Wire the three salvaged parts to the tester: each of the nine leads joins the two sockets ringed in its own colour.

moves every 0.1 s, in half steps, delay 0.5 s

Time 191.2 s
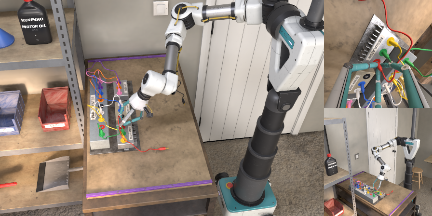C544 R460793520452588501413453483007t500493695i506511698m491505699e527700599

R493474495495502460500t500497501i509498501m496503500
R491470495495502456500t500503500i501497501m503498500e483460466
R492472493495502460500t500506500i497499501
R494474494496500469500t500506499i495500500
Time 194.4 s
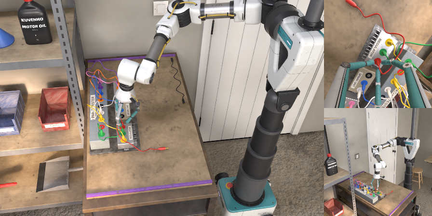C544 R460786520486599498402486485031t500478699i519511700m481511699e524691593

R605518415504522461500t500504500i496497500m504498500
R586540397503524456500i496497500m504498500
R566558396502522460500t500504500i496498500m504498500e492548388
R552572410500518466500i496498499m505498499e500550402
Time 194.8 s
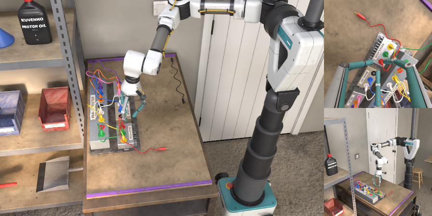C544 R472775518490600499401490488033t500477699i520512699m480511699e524685597

R536576443498514476500t500501500i499500500m501500500
R523570472499510485500t500502500i496498499m503498499
R512546491t500500501i501500501m499501501
R505522498499502497500
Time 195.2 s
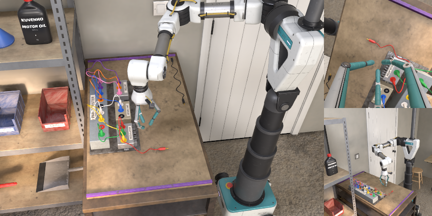C544 R490780503514599500401514501024t500481699i516509699m484509699e522690582

Rm498501501
hold
R503498499
hold
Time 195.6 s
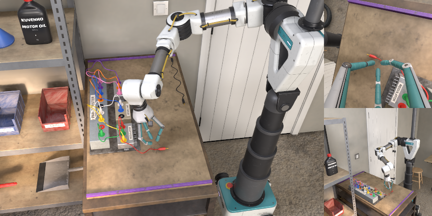C544 R495792495526597499404526507018t500484699i513508699m487508699e523698573

R510502497500490500500
R522512491500474500500
R534524489500464500500
R543532492500466500500
R539534497500474500500
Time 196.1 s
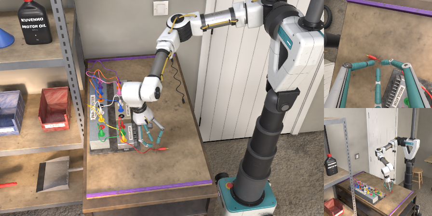C544 R495793495526597498404526507021t500483700i515508700m486508700e523699573

R529536502
R517530500
R509522499
R504514499501500492500
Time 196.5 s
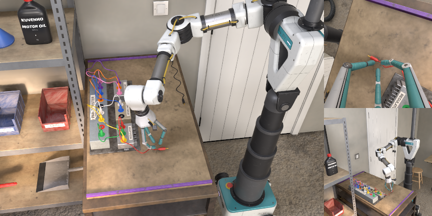C544 R499797494526597502404526491021t500483700i515508700m486508700e523700570

R506514500506500472500
R507516498506500466500
R507514498505500474500t500501500
R509506499i495498500m505497500
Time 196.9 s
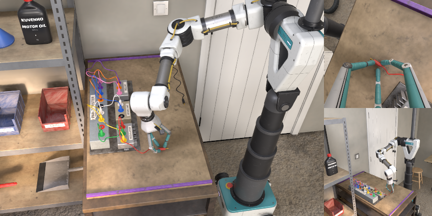C544 R503802495526597504405526485021t500483700i515508700m486508700e524704570

R516506502
Ri496498500e501498504
R510504502i499500500m501500500
Rt500507498i493497498m506497498
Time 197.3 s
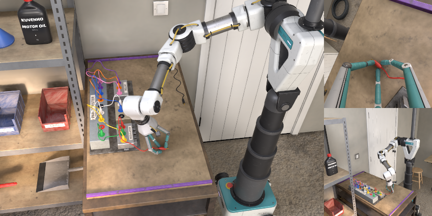C544 R504803495540591506410541486020t500483700i514507699m485508699e526706561

Rt500508498i491496497m508496497
hold
Rt500507498i491495496m509495496
R504502499t500508498i490494496m511494496
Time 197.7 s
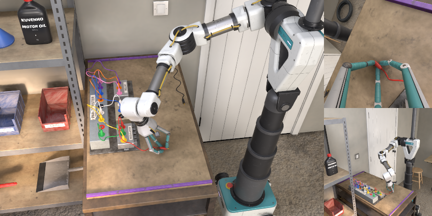C544 R505803495541591506410542486015t500483700i511506700m489506700e526706561

R504496499t500509497i488493495m512493495
R504484499t500510497i487492495m513492495
R504462501499502502500t500510497i485491494m514491494
R501438503499500504500t500511497i484491493m516491493
R490410511497500514500i482491492m518491492
R474392525496500522500t500511496i481491491m519491491e480428572
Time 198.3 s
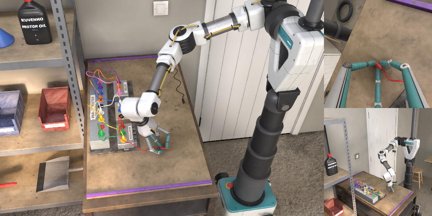C544 R506803495542591506410542486012t500485699i510506699m490506699e526706561

R451392542495500532500
R430404558495500538500
R412426560494500547500t500511496i480491491m520491491
R399442555492502550500
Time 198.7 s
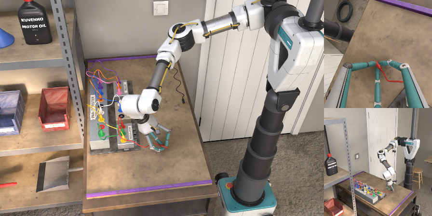C544 R505797495540591506410541486010t500487698i509504699m490504699e524701567

R393458542492500552500
R388468532493500553500
R386478522493500553500e506490536
R383484517494500551500m521492491e507500528
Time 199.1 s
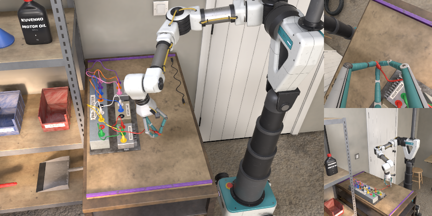C544 R495780503522598503404522485009t500488698i509504699m491504699e522689582

R380488514493500549500e506508519
R379494516493500542500e505518510
R389504513494500534500e503522499
R402516511497500526500e497522484
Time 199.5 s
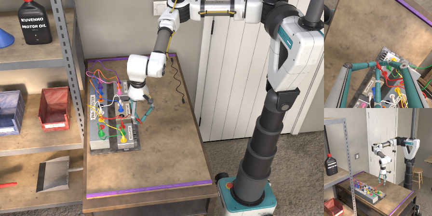C544 R474773510491600498402491485009t500488698i509505699m491504699e523685592

R428528504
R453534500t500510497i479492491
R480526497
hold
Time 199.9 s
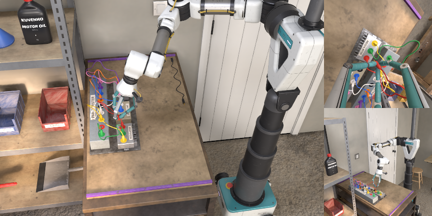C544 R451771513465593494408465486009t500488698i509505699m491505699e523687594

R501502498499500502500m521493492
R503498499
hold
Ri479492491m522492491
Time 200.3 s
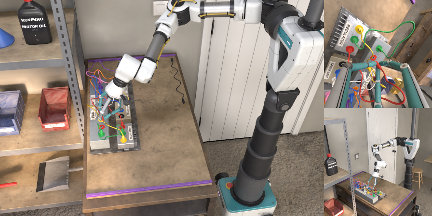C544 R438776514457590494411457487009t500488698i509505699m491505699e523691590

hold
R504504501499500508500
R508520503498500523500
R511530504498500529500
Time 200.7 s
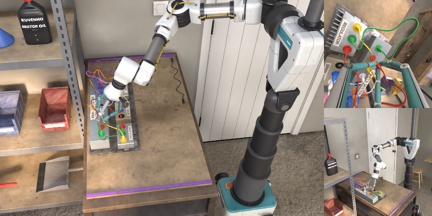C544 R437777514457590493411456487009t500488698i509505699m491505699e523691590

R510530502
R505520498
R503516497499500504500
R503512497
Rt500512496i481489492m519489492
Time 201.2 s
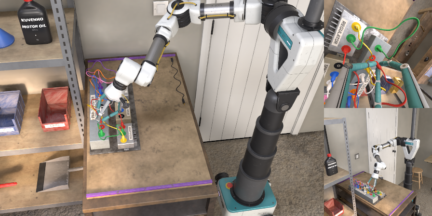C544 R437779514450587493414450487009t500488698i509505699m491505699e524695593

hold
hold
R501500498
R503504499t500518493i473485487m528485487
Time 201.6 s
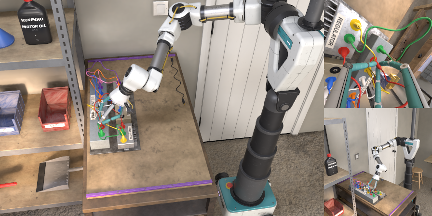C544 R437783514445583492418444487009t500488698i509505699m491505699e525698594

R503508499t500520492i471483485m529484485
R503514499i470483485m530484485
R503518499
R504520501
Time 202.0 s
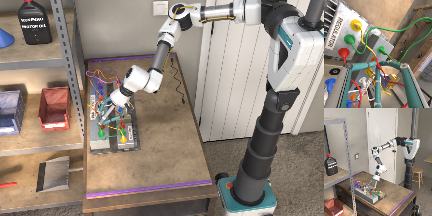C544 R438784514444583492418444488009t500489698i509505699m491505699e525698594

R504522501e501506496
R504522501
R504524501
R506528502
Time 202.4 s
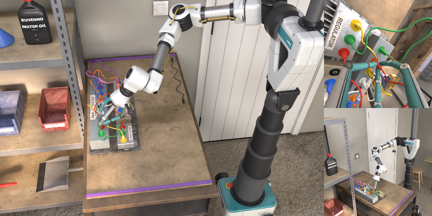C544 R438785514444582492418443488008t500490697i509506699m491505699e526699594

R505530504
R505530504
hold
hold
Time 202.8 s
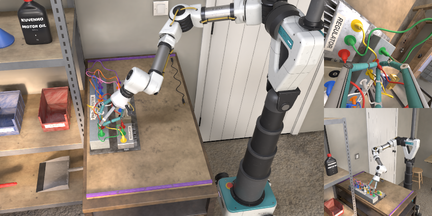C544 R438786514444582492419443488008t500492696i509507699m491506699e526699594

hold
hold
hold
hold
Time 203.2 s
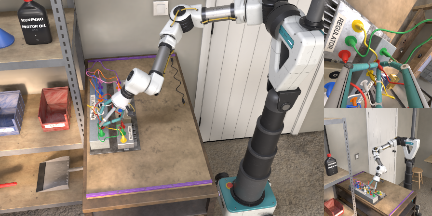C544 R438788514444582491419443488007t500494695i509508699m491507699e526701594

R502504501
R503494499i471481485m529481485
R503492499t500508498i480486490m520486490
R503492499t500495502i497496497m503497497
Rt500487503i509504500m491504500
Rt500486503i510506501m489506501
